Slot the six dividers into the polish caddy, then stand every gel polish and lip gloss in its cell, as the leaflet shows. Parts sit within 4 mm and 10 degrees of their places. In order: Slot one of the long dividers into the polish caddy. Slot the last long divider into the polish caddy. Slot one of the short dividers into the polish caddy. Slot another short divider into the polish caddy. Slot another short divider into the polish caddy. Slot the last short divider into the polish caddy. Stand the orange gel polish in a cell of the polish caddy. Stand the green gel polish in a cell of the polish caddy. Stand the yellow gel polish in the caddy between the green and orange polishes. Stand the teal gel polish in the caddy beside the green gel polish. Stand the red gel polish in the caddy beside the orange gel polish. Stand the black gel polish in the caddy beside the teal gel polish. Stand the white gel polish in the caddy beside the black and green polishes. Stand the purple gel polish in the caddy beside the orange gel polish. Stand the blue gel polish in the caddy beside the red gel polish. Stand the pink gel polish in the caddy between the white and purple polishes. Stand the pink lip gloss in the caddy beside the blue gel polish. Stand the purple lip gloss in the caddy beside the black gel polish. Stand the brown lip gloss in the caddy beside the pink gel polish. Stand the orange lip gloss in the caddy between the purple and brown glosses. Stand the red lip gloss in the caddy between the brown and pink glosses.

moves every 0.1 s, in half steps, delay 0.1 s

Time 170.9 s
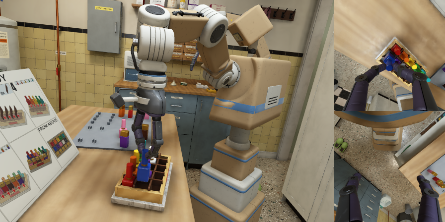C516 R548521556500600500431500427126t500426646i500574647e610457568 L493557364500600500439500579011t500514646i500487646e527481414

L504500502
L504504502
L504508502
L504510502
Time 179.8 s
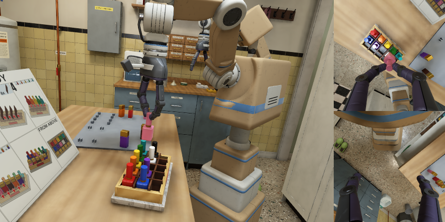C516 R548521556500600500431500427126t500426646i500574647e610458568 L494545386499600501438499579010t500514645i500487646e540470418

L508558486
L502548502
L502532504
L502514502
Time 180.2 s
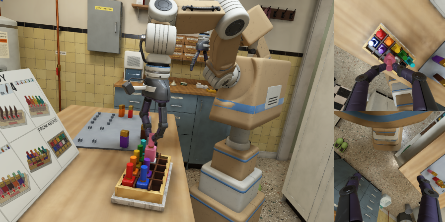C516 R548521556500600500431500427126t500426646i500574647e610458568 L496555382500600501439500579010t500514645i500487646e541474414

Lt500489496i500516493
L504498500t500494498i500510496
hold
Lt500493497
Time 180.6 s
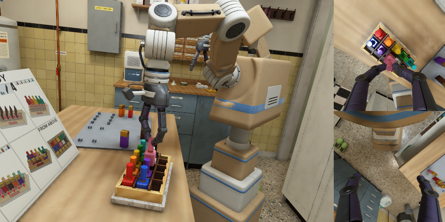C516 R548521556500600500431500427126t500426646i500574647e610458568 L496557382500600500439500579011t500515646i500487646e542475413

L502500500498500500500
L504502500496500500500
L504506500
L504508500
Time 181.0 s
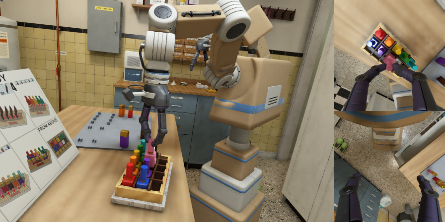C516 R548521556500600500431500427126t500426646i500574647e610458568 L496558382500600498439501579011t500515646i500487646e542476413

L504510502
L504508500
L502506500
L502506500
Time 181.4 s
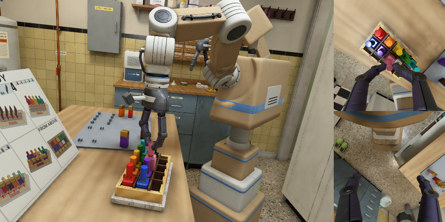C516 R548521556500600500431500427126t500426646i500574647e610458568 L496561382500600498439502579011t500515646i500487646e542477412

L502508502
L502508502
L502508500
L502510500
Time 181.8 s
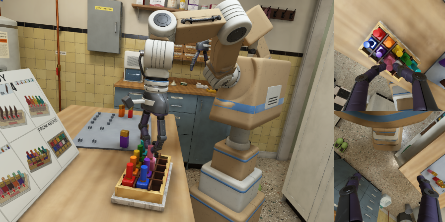C516 R548521556500600500431500427126t500426646i500574647e610458568 L496563382500600498439501579011t500515646i500487646e542478411

L502510500
L502510502
L504508502
L504508500
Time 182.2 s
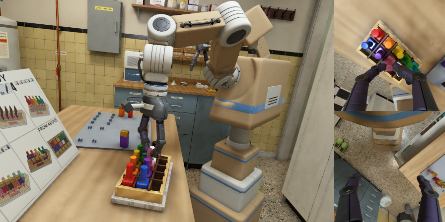C516 R548521556500600500431500427126t500426646i500574647e610458568 L495566382500600499439501579011t500515646i500487646e542479410

L504508500
L502508500
L502506500
L502502500
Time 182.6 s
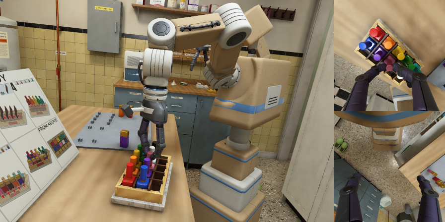C516 R548521556500600500431500427126t500426646i500574647e610458568 L495568382500600498439502579011t500514646i500487646e542480410

Lt500492497i500512495
Lt500490496i500514494
Lt500489496i500516493
Lt500494498i500509497
Lt500499500i500501500
L504496502t500502500i500498500
L504494502t500504500i500497500
L502482502
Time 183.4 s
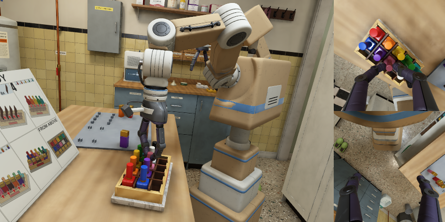C516 R548521556500600500431500427126t500426646i500574647e610458568 L496568382500600498439502579015t500516646i500485646e542480410

L502462504
L502446522500496500500t500499500
L501444556500488500500t500499500i500499500
L497452584500480500500t500500501e518482510
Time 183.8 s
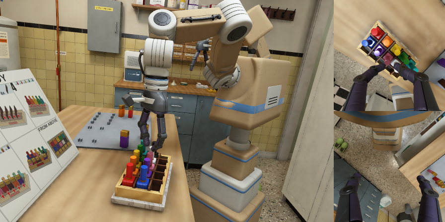C516 R548521556500600500431500427126t500426646i500574647e610457568 L495560385500600498437502578017t500518646i500484646e543477412

L495466602500476500500t500501500i500499500
L493478610502474500500t500501500i500499500
L495486612502472500500
L496492614504472500500
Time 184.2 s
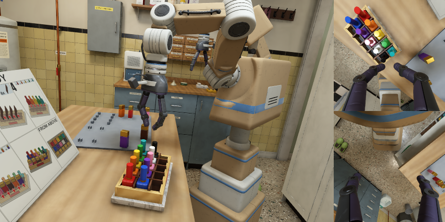C516 R548521556500600500431500427126t500426646i500574647e610458568 L493554409500600497423502564019t500518646i500482647e547474414

L494494616504472500500e480496506
L494496614504474500500e472486516
L496498614504474500500
L496500616502472500500
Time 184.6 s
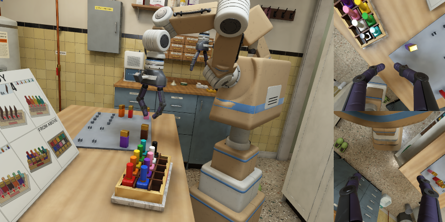C516 R548521556500600500431500427126t500426646i500574647e610458568 L491553432500600498413501549019t500518646i500482647e542471416

L496502614502472500500
L494502616504474500500
L494504616504474500500
L496504618504472500500
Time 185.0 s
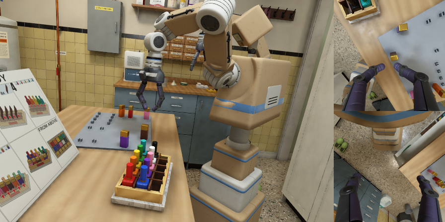C516 R548521556500600500431500427126t500426646i500574647e610458568 L489554455501600498405501531019t500518646i500482647e529471421

L496506616504472500500
L494506616504472502500
L494506614504474502500
L496506616504474500500
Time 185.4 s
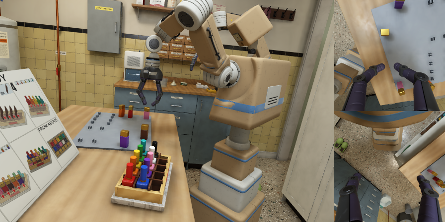C516 R548521556500600500431500427126t500426646i500574647e610457568 L487556478500600498401500513019t500518646i500482647e515468435

L496510616504472500500e443496587
L496512616504472500500e439512587
L493514610504474502500e439526581
L495516604504476502500e443532579
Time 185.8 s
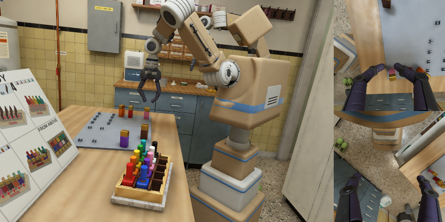C516 R548521556500600500431500427126t500426646i500574647e610457567 L485558498500600498400500496019t500518646i500482647e507467449

L497516586504480500500e453534567
L499518566504484500500e465532552
L501520540502490500500e476524534
L500518520502494500500
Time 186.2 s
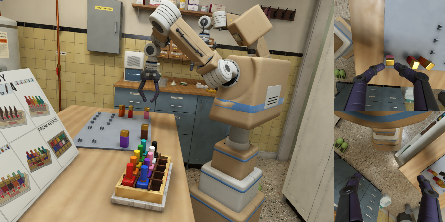C516 R548521556500600500431500427126t500426646i500574647e610457567 L484563515500600499401500483019t500518646i500482647e496474465

L502510508
hold
hold
hold
L502488500506500502500t500508500i500492500
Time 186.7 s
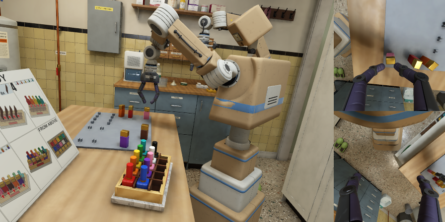C516 R548521556500600500431500427126t500426646i500574647e610457568 L484565516501600500402500482019t500518646i500482647e495475466

L502482498512500504500
L502482496520500504500t500507500i500493500
L502488494526500506500
L500494496528502506500
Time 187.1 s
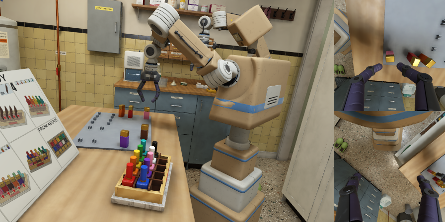C516 R548521556500600500431500427126t500426646i500574647e610457568 L483563516499600507402500482034t500526646i500475647e496476459

L502498498522502504500
L502506500516500504500
L504510500510500502500
hold
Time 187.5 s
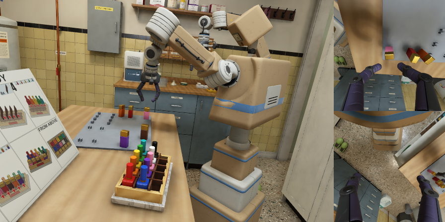C516 R548521556500600500431500427126t500426646i500574647e610457568 L483563516495597524402499482036t500527646i500474647e495483446

L504500498502500500500
hold
hold
L500510500
